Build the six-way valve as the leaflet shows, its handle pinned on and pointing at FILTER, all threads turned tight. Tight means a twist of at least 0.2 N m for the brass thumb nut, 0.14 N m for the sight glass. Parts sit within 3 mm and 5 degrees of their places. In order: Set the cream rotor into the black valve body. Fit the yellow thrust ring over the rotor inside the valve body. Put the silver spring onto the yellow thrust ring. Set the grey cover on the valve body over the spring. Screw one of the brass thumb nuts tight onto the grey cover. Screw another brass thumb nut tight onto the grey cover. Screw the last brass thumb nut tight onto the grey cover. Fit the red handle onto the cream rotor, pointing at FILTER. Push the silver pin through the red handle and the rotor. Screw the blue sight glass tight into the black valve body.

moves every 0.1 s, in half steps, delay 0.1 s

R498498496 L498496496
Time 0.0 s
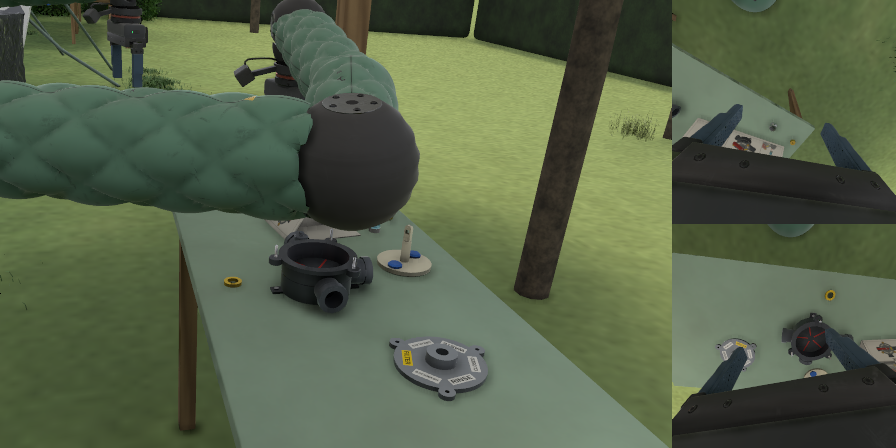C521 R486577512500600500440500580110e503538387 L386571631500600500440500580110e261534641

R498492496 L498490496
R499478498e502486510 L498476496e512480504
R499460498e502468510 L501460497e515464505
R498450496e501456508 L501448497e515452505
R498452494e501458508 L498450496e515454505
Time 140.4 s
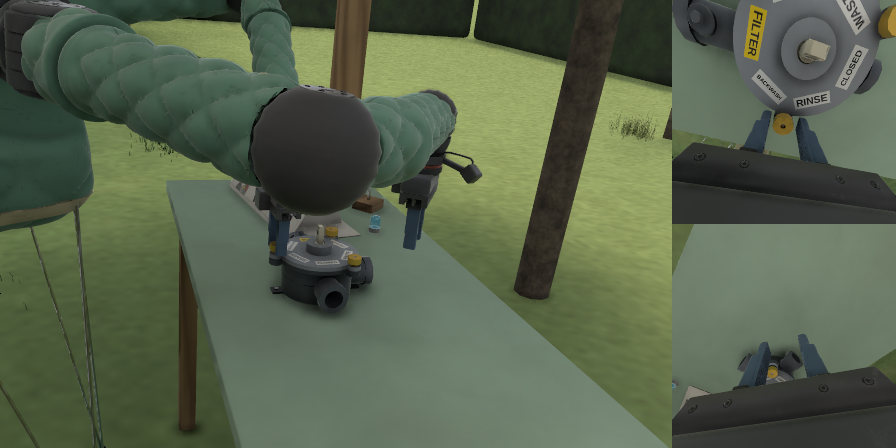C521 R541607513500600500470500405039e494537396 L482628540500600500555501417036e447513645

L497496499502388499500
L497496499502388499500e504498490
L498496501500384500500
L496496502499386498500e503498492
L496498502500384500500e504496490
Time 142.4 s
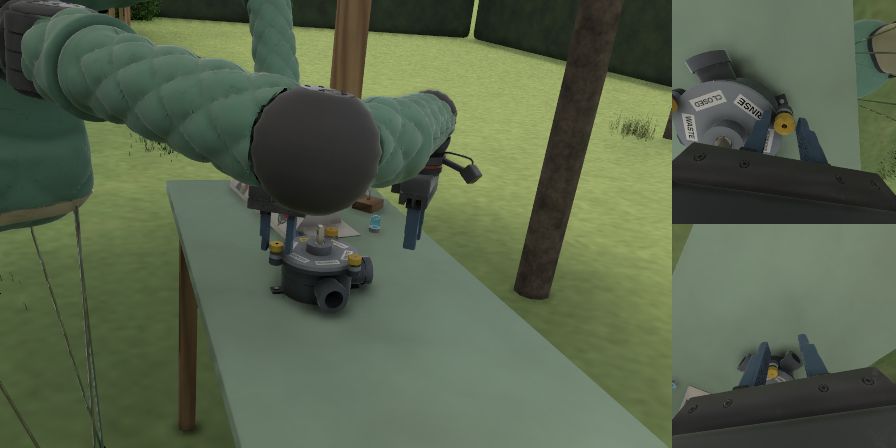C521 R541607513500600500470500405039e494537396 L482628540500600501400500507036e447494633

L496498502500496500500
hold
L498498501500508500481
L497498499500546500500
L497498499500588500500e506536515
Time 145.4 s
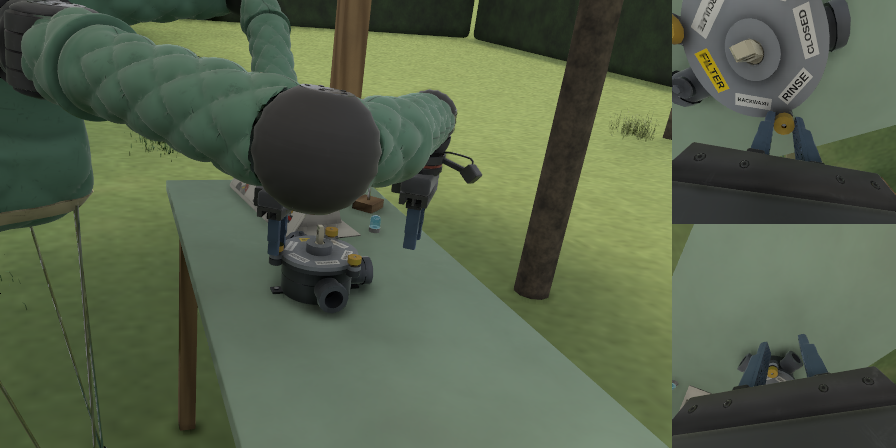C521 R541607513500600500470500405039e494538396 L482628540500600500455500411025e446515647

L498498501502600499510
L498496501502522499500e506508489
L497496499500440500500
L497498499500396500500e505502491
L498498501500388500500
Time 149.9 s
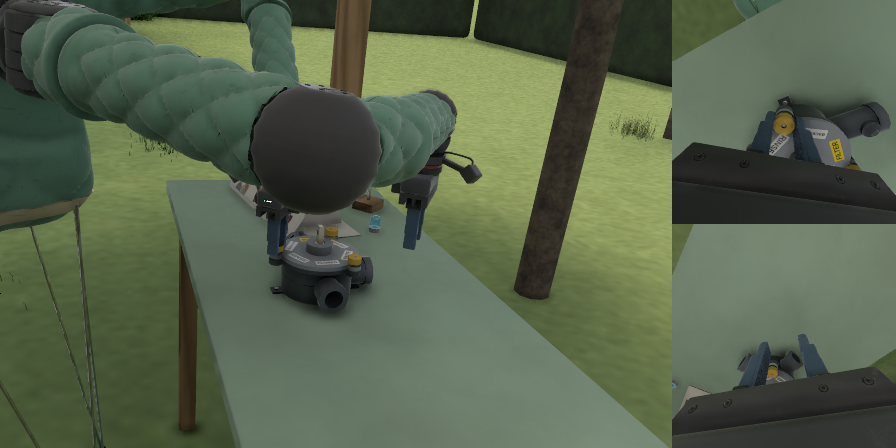C521 R541607513500600500470500405039e494537396 L482628540500600500549500587026e447508643

L497498499498614501500e503524503
L497498499498612501500
L497498499498614501500e503524503
L497498499498614501500
L497498499500612500500
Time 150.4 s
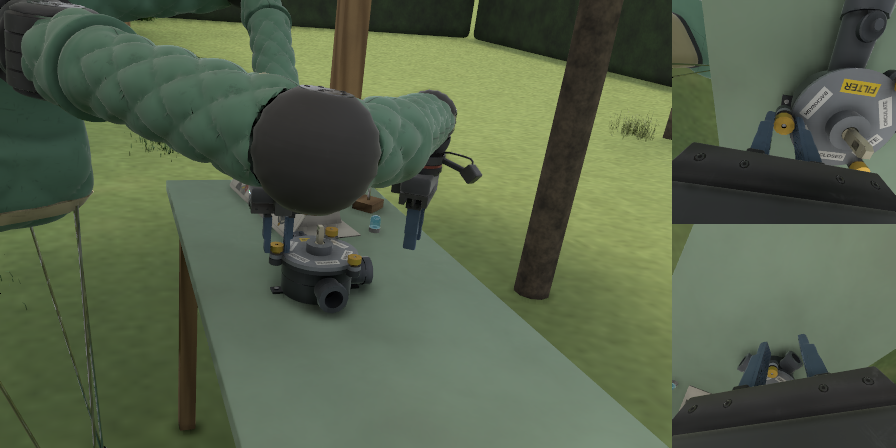C521 R541607513500600500470500405039e494538396 L482628540500600500600500502026e447511644

L497498499500612500500e503524503
L497498499498616501500
L497498499501616502500e504520500
L498498501501612502500e505514496
L497498499500614500500
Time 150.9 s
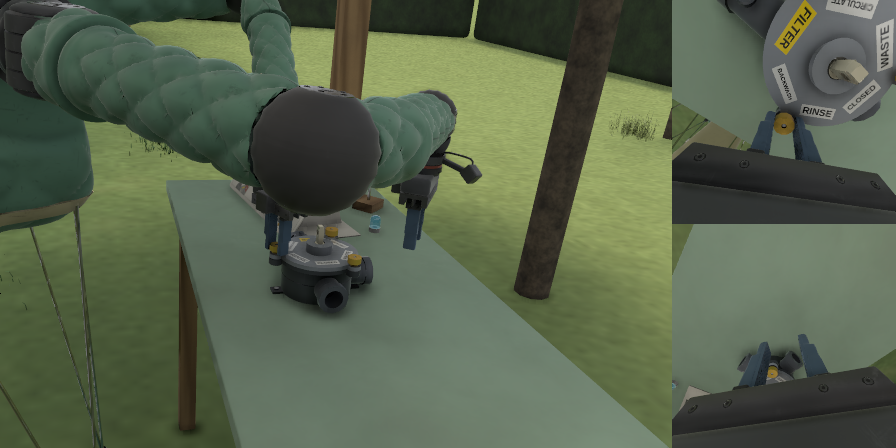C521 R541607513500600500470500405039e494537396 L482628540500600501554501416026e447514646

L497498499500616500500e503518501
L497498499500616500500
L497498499500612500500e504516498
L498498501500612500500
L498498501500614500500e503512497
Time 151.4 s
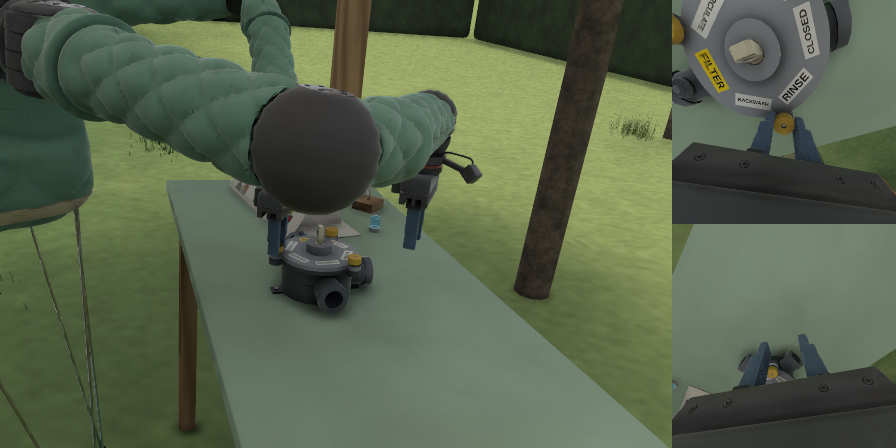C521 R541607513500600500470500405039e494537396 L482628540500600501456501410026e447516647

L498498501501600502510
L497498499501522502500
L497498499500440500500e505508491
L498498501499394498500
L498496501499384498500e503500492
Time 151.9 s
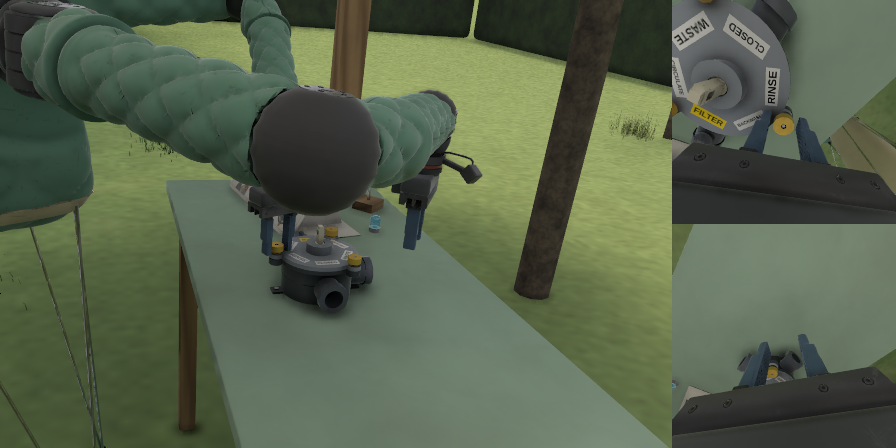C521 R541607513500600500470500405039e494537396 L482628540500600501438501422036e447516647

L496496502500386500500
L496496502500388500500e504500490
L496498500500386500500
L497498499500384500500
L497498499500388500500e504504494
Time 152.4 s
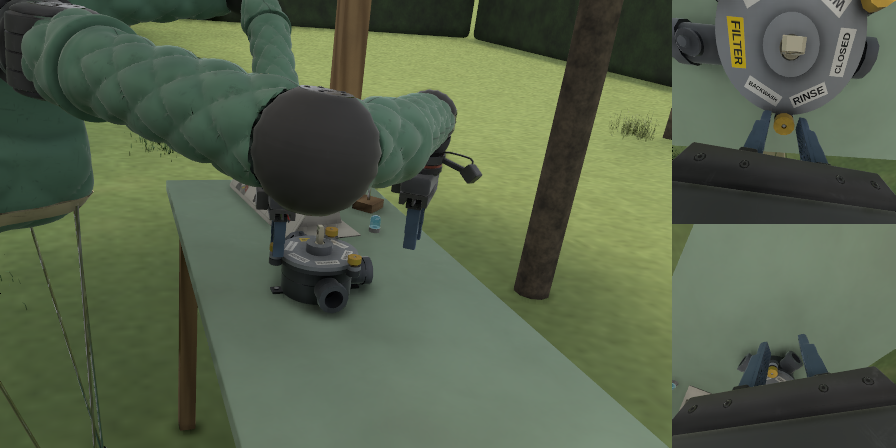C521 R541607513500600500470500405039e494538396 L482628540499600501536501407036e447515646

L498496501502386499500
L496496502502384499500e504496490
L496498500500384500500
L497496499500386500500e504498490
L497498499500384500500
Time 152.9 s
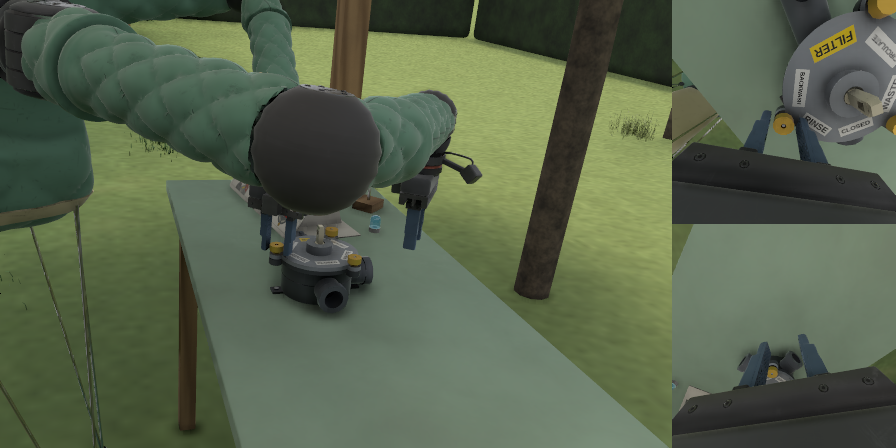C521 R541607512500600500470500405039e494537396 L482628540499600500598501482036e447512645

L498496501502384499500e505492485
L496498502502384499500
L496496502502388499500e504492488
L496498502499388498500
L498496501499384498500e504494488
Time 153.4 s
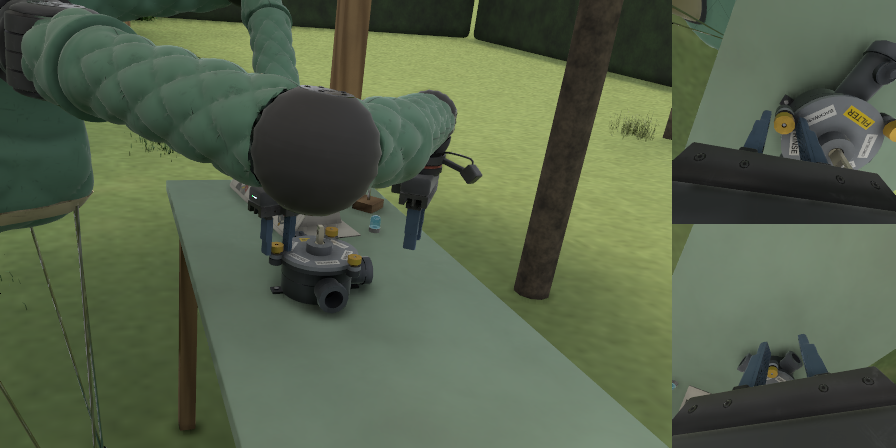C521 R541607513500600500470500405039e494538396 L482628540499600500565500576036e447508643

L498496501500386500500
L497496499500386500500e505492485
L497498499500388500500
L497498499500384500500e505490481
L496498502502386499500
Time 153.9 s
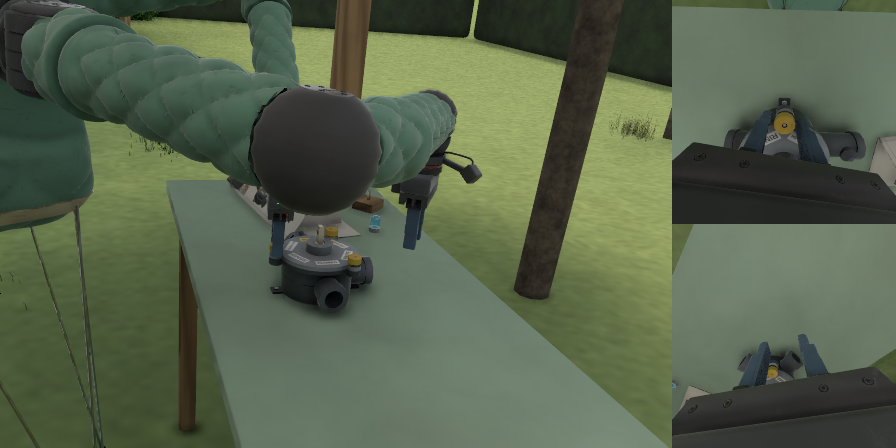C521 R541607513500600500470500405039e494538396 L482628540500600500469500595036e447504640

L496496502502388499500e505488481
L498496501499386498500
L498496501499386498500e504488479
L496498502500392500500
L496498500500430500500
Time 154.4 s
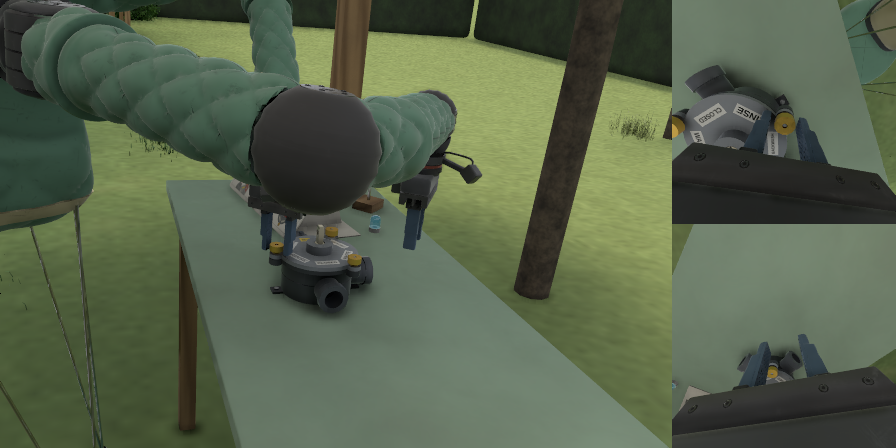C521 R541607513500600500470500405039e494537396 L482628540500600500403500523036e447498635

hold
hold
L498496501
L498496501500508500481
L497496499500546500500e505518502
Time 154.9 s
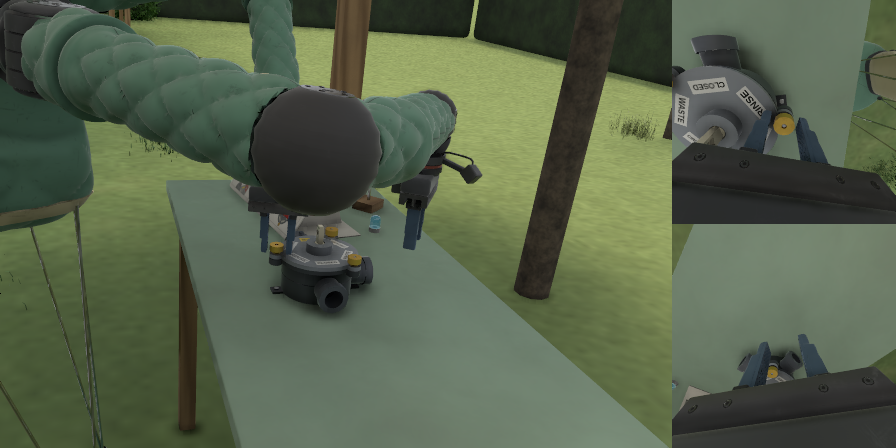C521 R541607513500600500470500405039e494537397 L482628540500600500400500503036e447497635

L497498499500588500500
L498498501500608500500e505534513
L498498501500612500500
L498498501500614500500e503532514
L500498500498614501500
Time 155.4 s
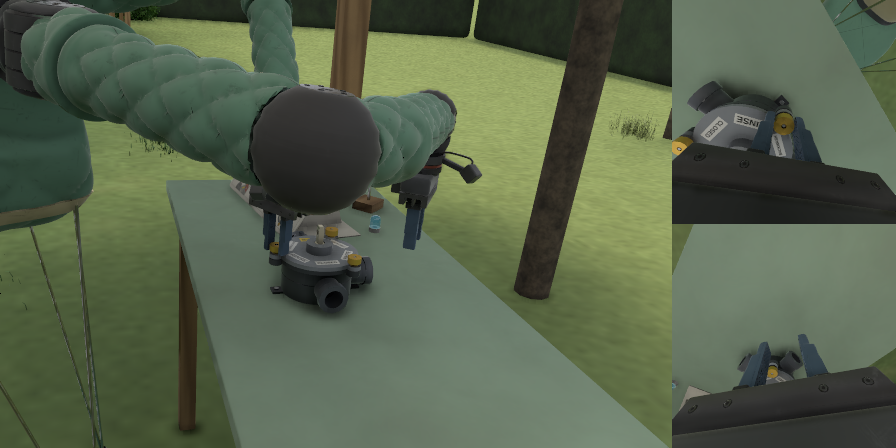C521 R541607513500600500470500405039e494537396 L482628540500600500434500575026e447502639

L500498500498616501500e503534514
L500498500500612500500
L500498500499614498500e504530509
L500498500497614499500e503528507
L499498498498614501500
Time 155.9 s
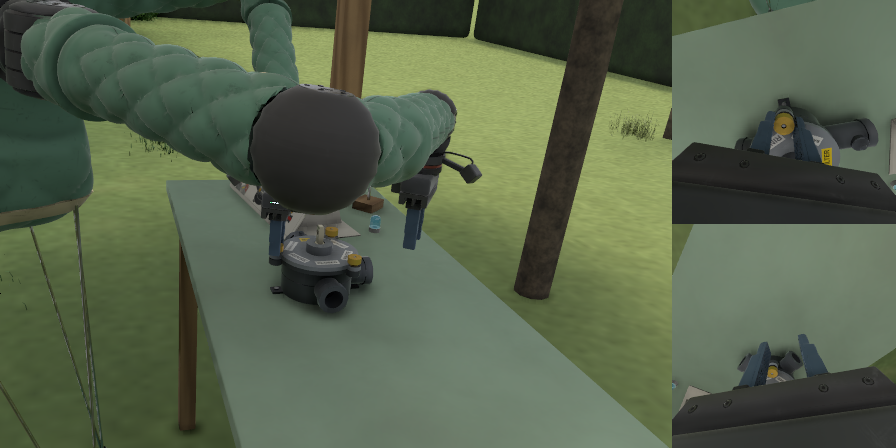C521 R541607513500600500470500405039e494537396 L482628540499600500530500595026e447507642

L499498498498616501500e503528507
L499498498498616501500
L499498498498616501500e503528507
L499498498498614501500e503524503
L499498498498614501500
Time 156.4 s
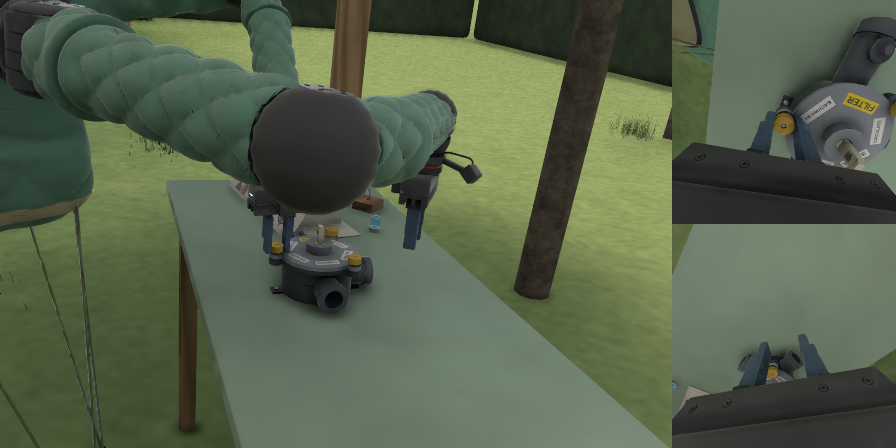C521 R541607513500600500470500405039e494537396 L482628540499600501597500523026e447511644

L497498499498616501500e502526506
L497498499498614501500
L497498499498614501500e503518501
L497498499498614501500
L497498499500614500500e505520496
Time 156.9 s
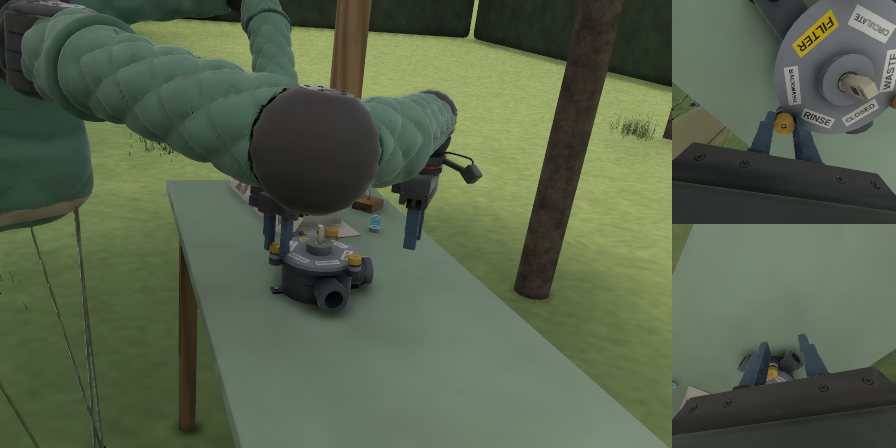C521 R541607513500600500470500405039e494538396 L482628540500600501570501428026e447514646

L497498499500616500500
L497498499501612502500e505518496
L497498499501616502500
L497498499500614500500e504514498
L497498499500614500500
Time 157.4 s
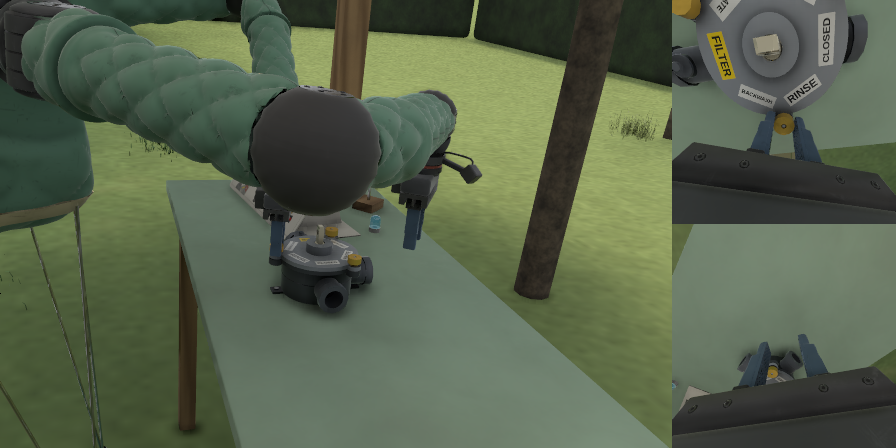C521 R541607513500600500470500405039e494538396 L482628540500600501474501403026e447516647

L498498501498616501500e503512497
L498498501498598501510
L498498501500522500500
L496498502500442500500e504510494
L496498502500398500500
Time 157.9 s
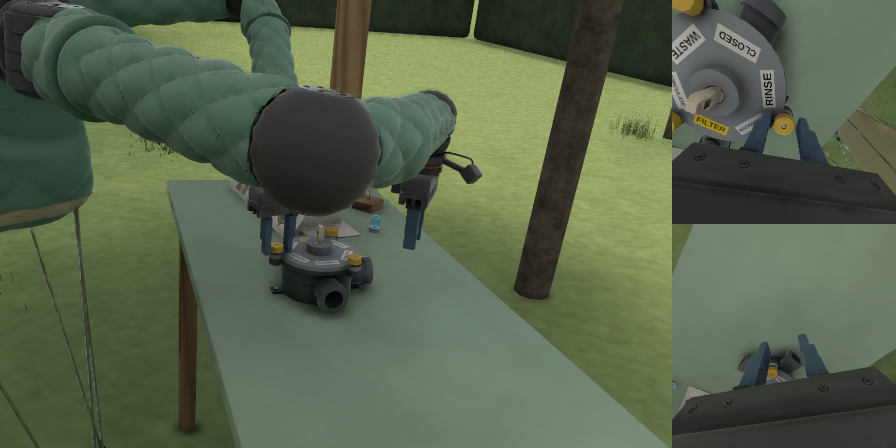C521 R541607512500600500470500405039e494538396 L482629540500600501424501435036e447517647

L496496502500388500500e503504497
L496496502500388500500
L497496499502390499500e505504491
L497498499502390499500e506500487
L497498499501388497500
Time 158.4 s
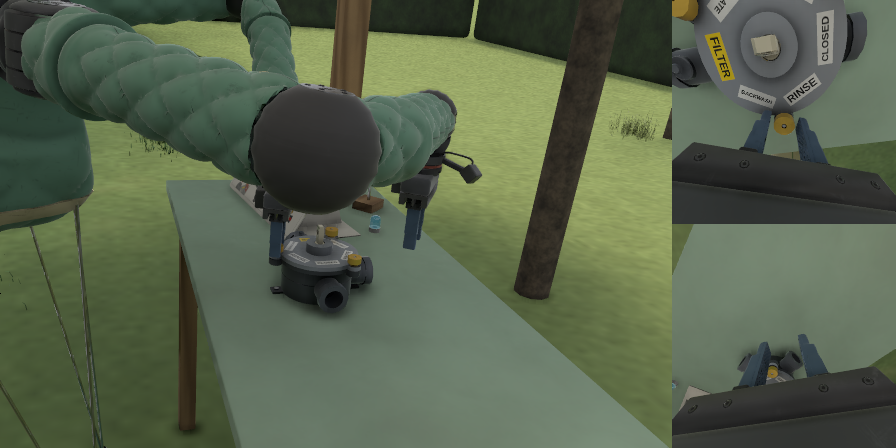C521 R541607513500600500470500405039e494537396 L482628540499600501513501401036e447515646

L496498500499390498500e503500492
L496496500500388500500
L498496501500390500500e504500490
L498498501500390500500
L498498501500390500500e504500490
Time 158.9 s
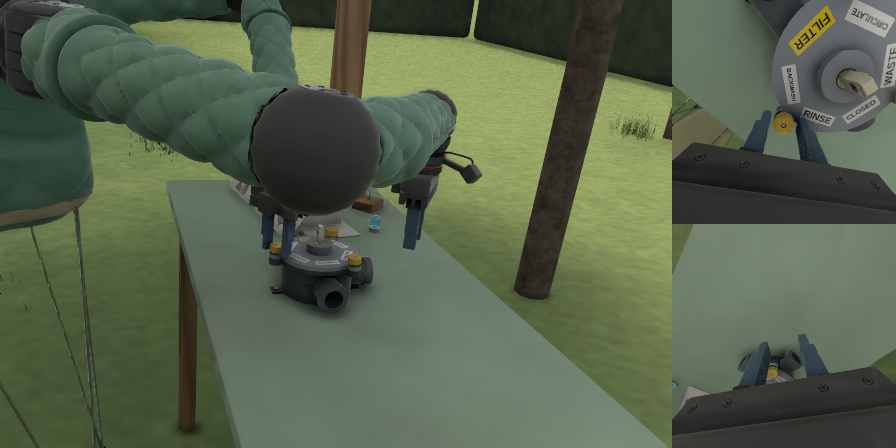C521 R541607513500600500470500405039e494538396 L482629540499600500591501458036e447513645

L497496499500388500500
L496496500502388499500
L496498500502388499500e504498490
L498498501500388500500
L498496501500388500500e504496490
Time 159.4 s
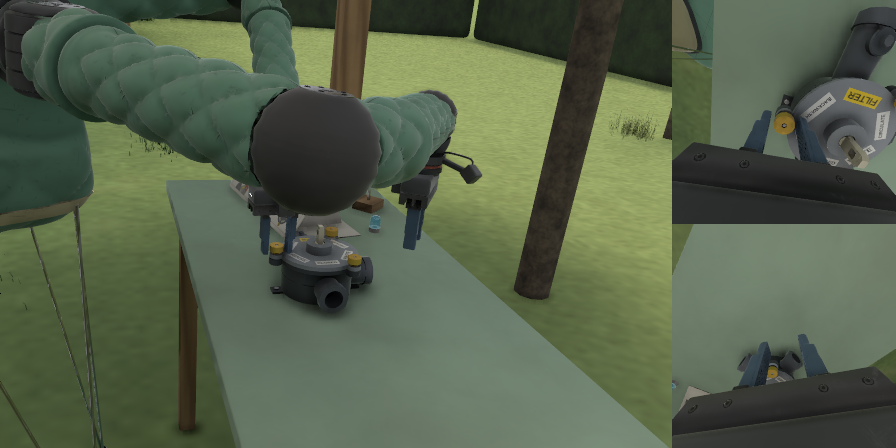C521 R541607513500600500470500405039e494538396 L482629540499600500585500553036e447510644

L496498502500386500500
L496496502501388497500e505492485
L498498501502390499500e505494485
L498496501500390500500
L497498499500388500500e505494485
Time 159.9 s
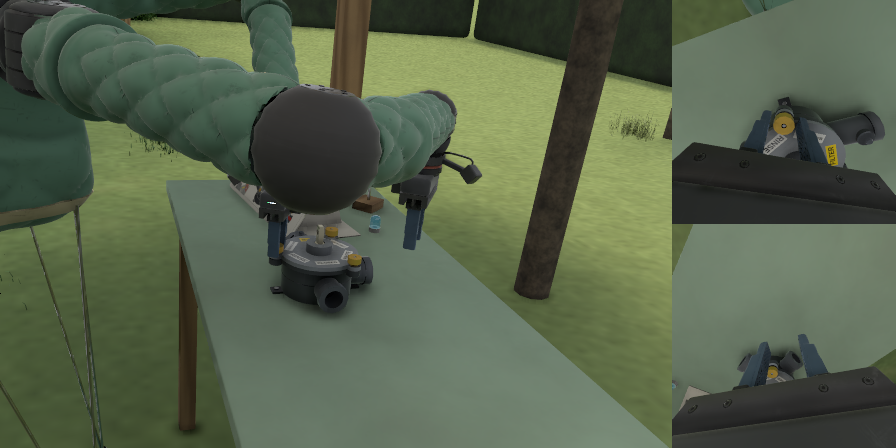C521 R541607513500600500470500405039e494537396 L482629540499600500500500600036e447506641

L496498500499388498500
L497496499501386497500e505488481
L496496502500396500500e504492483
L498496501500436500500
L498498501500474500500
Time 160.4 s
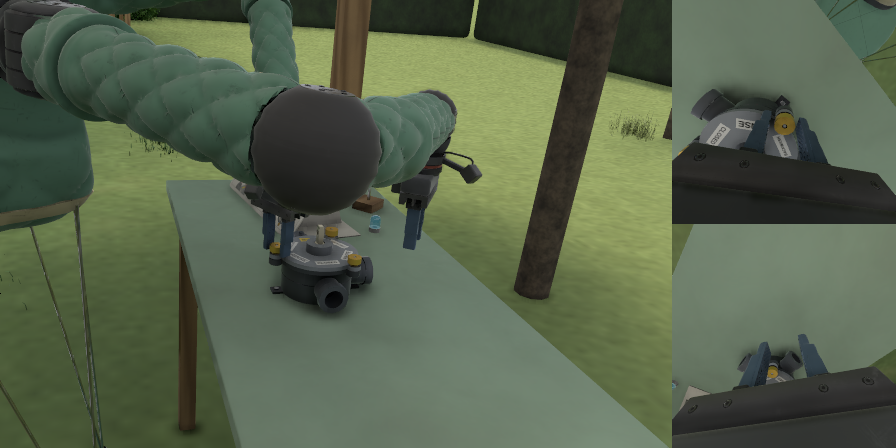C521 R541607513500600500470500405039e494538396 L482629540500600500418500557036e447501638

hold
hold
L496496502500544500481
L496496502500586500500e504528509
L498498501500606500500
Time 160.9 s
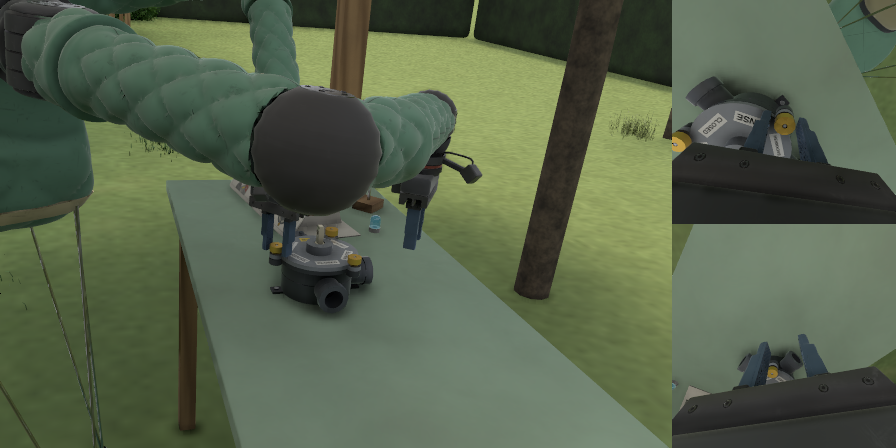C521 R541607513500600500470500405039e494538396 L482629540500600500428499570028e447503639

L497498499500606500500e505528507
L497498499498608501500
L497498499498608501500e504530509
L497498499498608501500
L497498499500604500500e504524505
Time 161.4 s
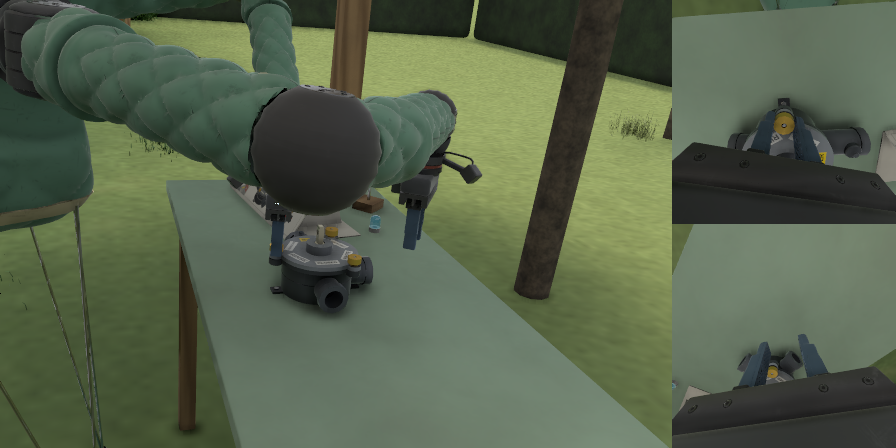C521 R541607513500600500470500405039e494537396 L482629540499600500516500599025e447508642

L497498499498580501500
L497498499498554501500
L497498499500538500500e504514498
L498498501500536500500
L497498499498536501500
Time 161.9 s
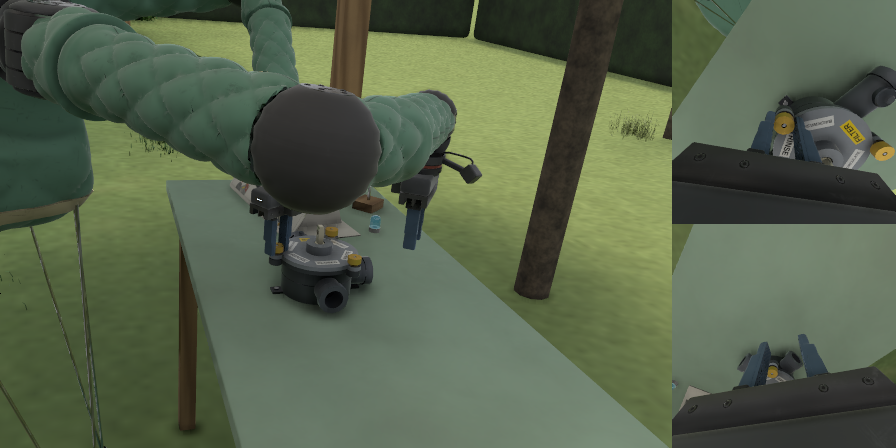C521 R541607513500600500470500405039e494537396 L482629540499600501568500573025e447510643

L498498501498540501500
L498498501500564500500e504516498
L498498501500590500500
L497498499498604501500e504520498
L498498501498604501500
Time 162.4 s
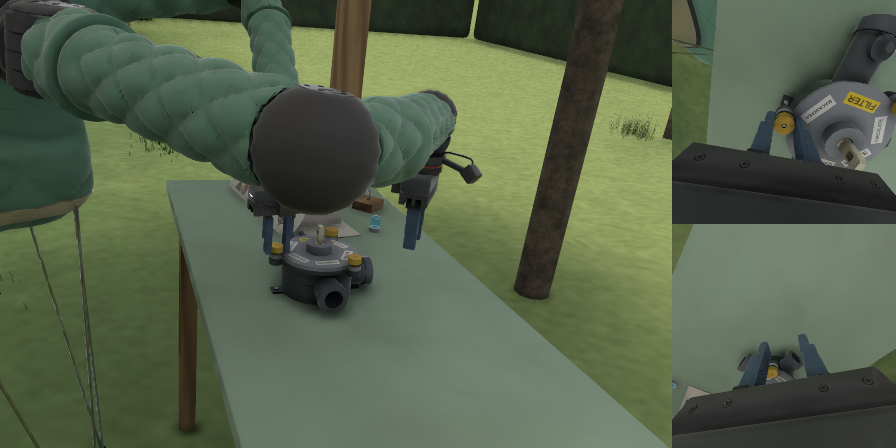C521 R541607513500600500470500405039e494538396 L482629540500600501597500524025e447512644

L498498501500590500500
L498498501500568500500e504516498
L498498501500544500500
L498498501500528500500
L498498501500520500500
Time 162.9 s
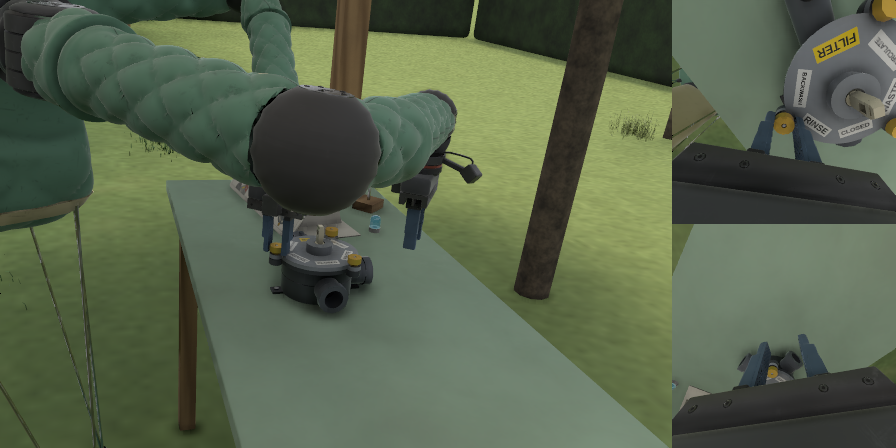C521 R541607513500600500470500405039e494538396 L482629540500600500592501461025e447513645

L498498501500518500500
L498498501500518500500
L498498501500520500500
L498498501500534500500e504508494
L498498501500548500500
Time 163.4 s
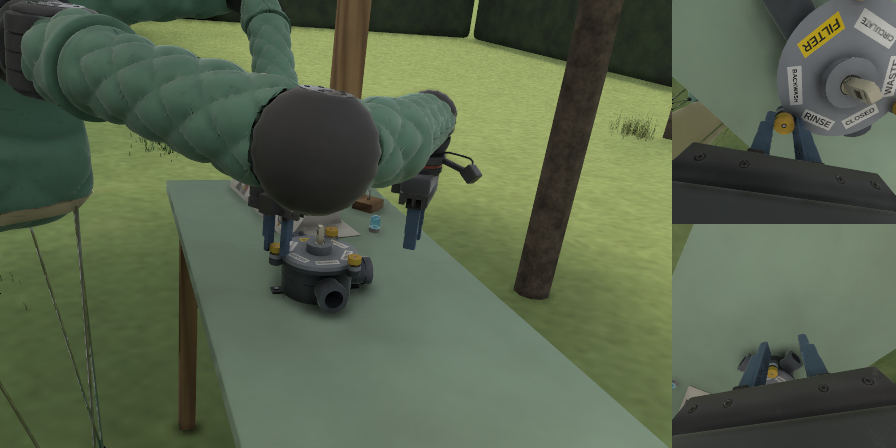C521 R541607513500600500470500405039e494538396 L482629540500600500583500444025e447514646

L498498501500556500500
L498498501500558500500
L498498501500558500500e505512491
L498498501500482500500
hold
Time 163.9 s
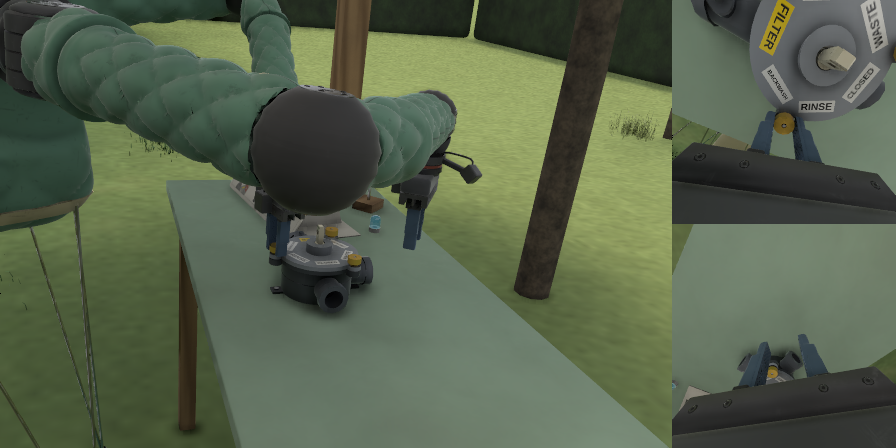C521 R541607513500600500470500405039e494538396 L482629540500600500550501413026e447515646

hold
hold
hold
L496496500500510500500
L496496500500518500500
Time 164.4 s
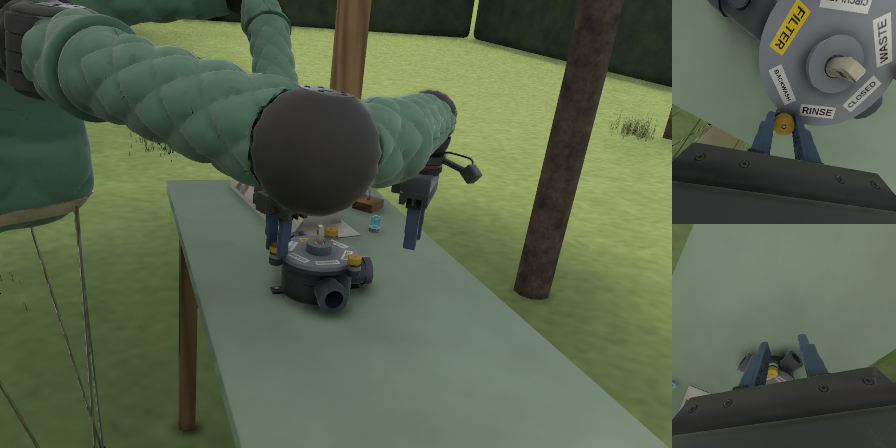C521 R541607513500600500470500405039e494538396 L482629540500600500564501423025e447515646

L496496500500516500500
hold
hold
L496496500500504500514
hold
hold
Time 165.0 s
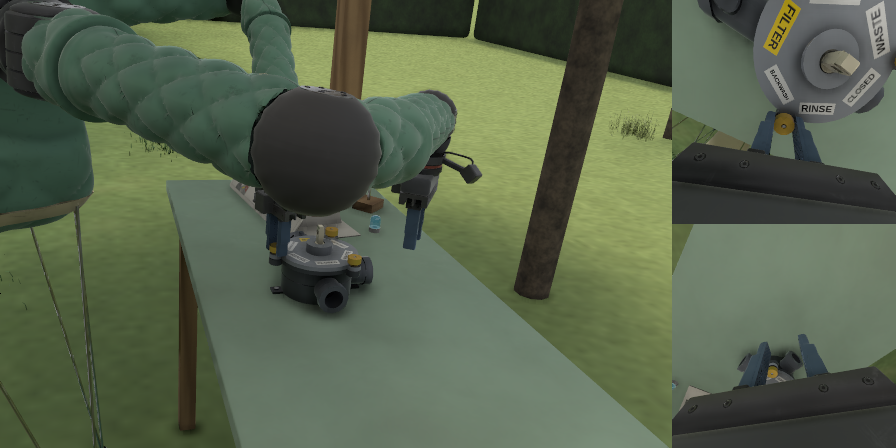C521 R541607513500600500470500405039e494538396 L482629540500600500559500419031e447515646

hold
L498498501
hold
hold
hold
L496486500
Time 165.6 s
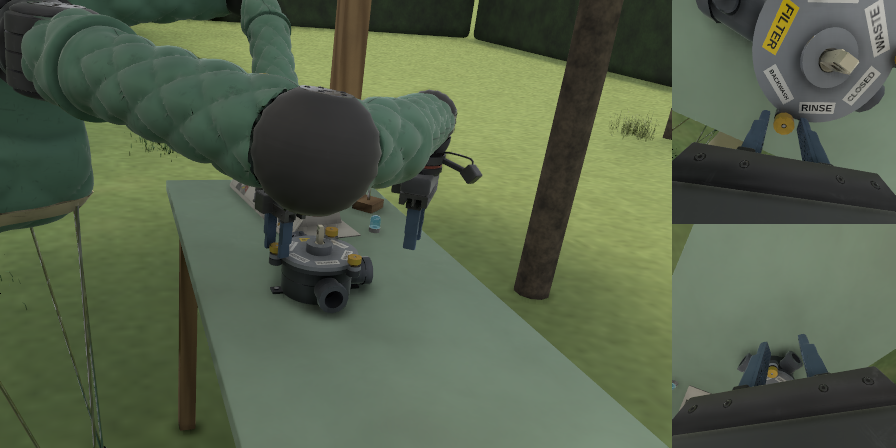C521 R541607513500600500470500405039e494538396 L482629540500600500558501419039e447515646

L496472500
L498466501
L498468501e499490498
L498480501e501496497
Le503504497
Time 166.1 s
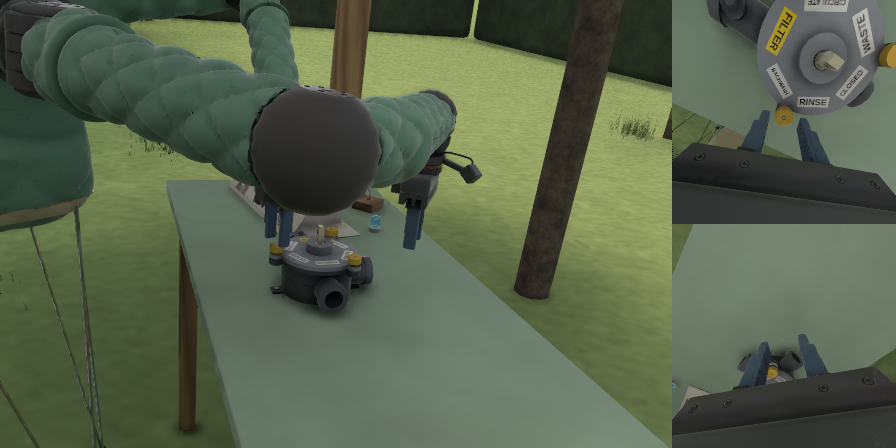C521 R541607513500600500470500405039e494537396 L482622540500600500558501419039e445511647

hold
hold
L496496500
R496486500e507494506 L496486500e504498494
R496472500e507478506 L496472502e504482494
R496456502e507462506 L498456501e503468497
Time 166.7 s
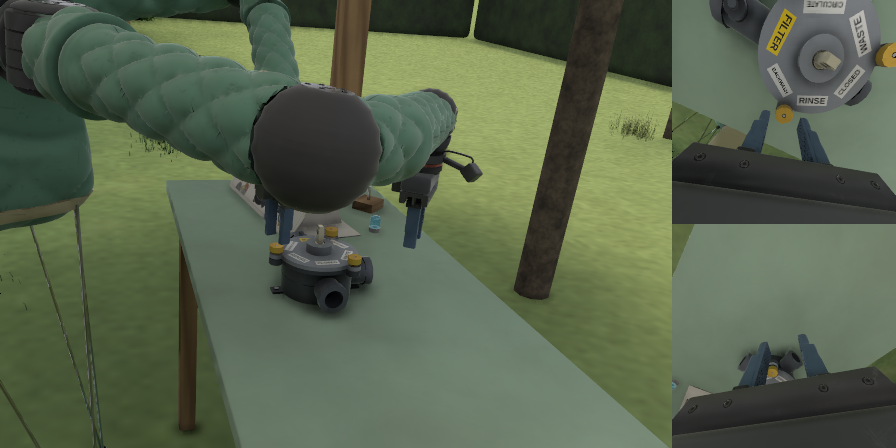C521 R541605512500600500470500405039e493535396 L482620540500600500558501419039e445508647

R496444502e507456506 L496446500e503464497
R498444501e507458506 L496446500e504466498
R497446499e507458506 L498448501e503464497
R498454501e507460506 L498456501e505468496
R498456501e507458506 L498458501e505470496
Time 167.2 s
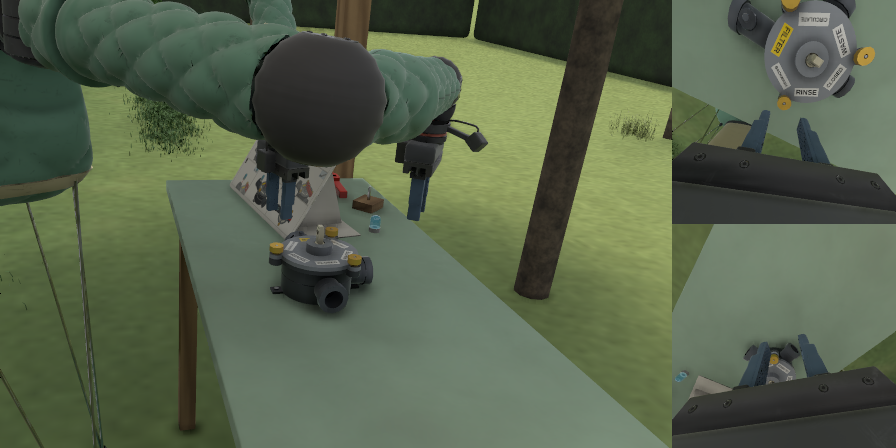C521 R541592513500600500470500405039e493524396 L482607540500600500558501419039e445496647

R496464502e507458508 L496464500e507472495
R496474502e507468508 L496476500e506482493
hold
hold
hold
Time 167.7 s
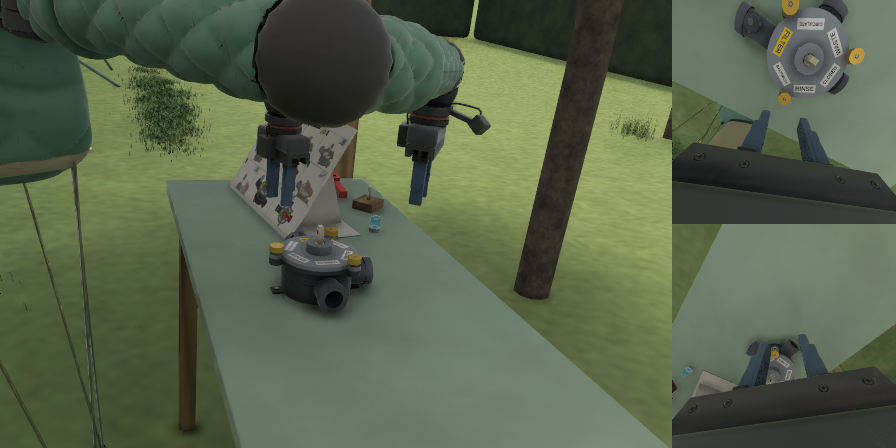C521 R541588513500600500470500405039e494518396 L482603540500600500558501419039e445491647

L498494501
hold
Le505488485
Le505462470
Le505440455
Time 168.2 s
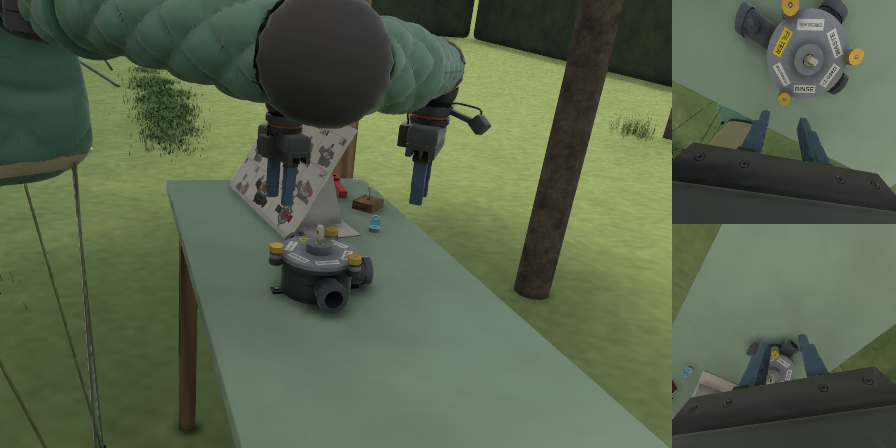C521 R541587513500600500470500405039e494517396 L482602540500600500558501419039e445486645

Le504434446
Le502440447
Le500444448
Le501448444
Le501454444
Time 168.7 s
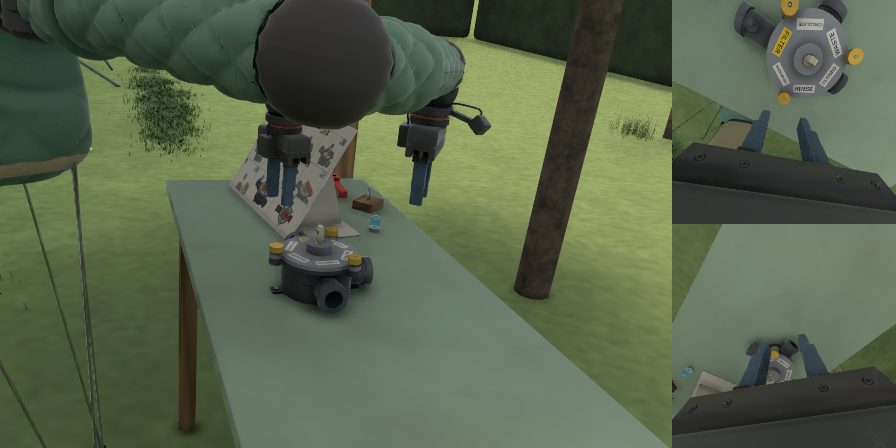C521 R541587512500600500470500405039e494517396 L482602540500600501558501419039e445467631

Le500456442
Le498462442
Le501480461
hold
hold
